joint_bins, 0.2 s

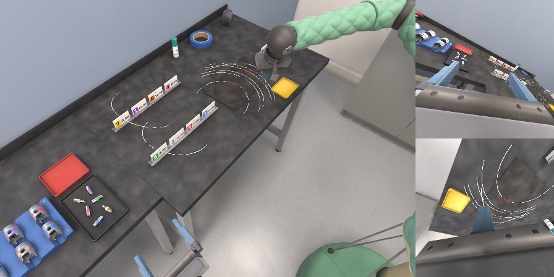R joints 61 89 -58 123 74 -98 107, 575 -599 130, 8 -29 -95, 96 27 0, 0. L joints 48 43 -53 117 23 -27 -123, 817 48 160, 74 -67 -7, -63 -72 29, 110. Torso joints 561. Camera 675 192 826, 9 -56 -82, -99 -14 -1

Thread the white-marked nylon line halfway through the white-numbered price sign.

139 116 136 122 131 110 121 0 128 128 128 128 128 128 128 255 129
